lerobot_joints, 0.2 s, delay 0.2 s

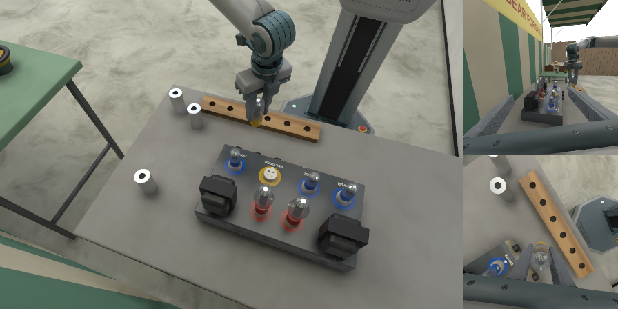R joints 100 37 -107 105 -84 83 11, 577 -203 130, -6 -9 -99, -83 56 0, 37. L joints 31 39 4 82 116 -83 125, 661 340 253, 32 -94 -7, -94 -33 12, 128. Torso joints 652. Base. Camera 1045 -39 701, -47 -25 -85, -44 90 -2
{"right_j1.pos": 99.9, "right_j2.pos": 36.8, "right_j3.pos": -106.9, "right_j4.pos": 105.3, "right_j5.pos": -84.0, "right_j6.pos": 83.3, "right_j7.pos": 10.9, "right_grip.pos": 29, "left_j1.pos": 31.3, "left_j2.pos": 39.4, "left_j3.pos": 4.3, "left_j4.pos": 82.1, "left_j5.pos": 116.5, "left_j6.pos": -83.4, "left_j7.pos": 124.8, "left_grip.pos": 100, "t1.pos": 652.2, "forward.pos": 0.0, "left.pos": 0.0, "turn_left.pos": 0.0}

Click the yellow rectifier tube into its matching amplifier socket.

{"right_j1.pos": 99.6, "right_j2.pos": 30.7, "right_j3.pos": -105.2, "right_j4.pos": 98.4, "right_j5.pos": -86.7, "right_j6.pos": 83.6, "right_j7.pos": -33.1, "right_grip.pos": 0, "left_j1.pos": 31.3, "left_j2.pos": 39.5, "left_j3.pos": 4.3, "left_j4.pos": 82.1, "left_j5.pos": 116.5, "left_j6.pos": -83.4, "left_j7.pos": 124.8, "left_grip.pos": 100, "t1.pos": 652.2, "forward.pos": 0.0, "left.pos": 0.0, "turn_left.pos": 0.0}
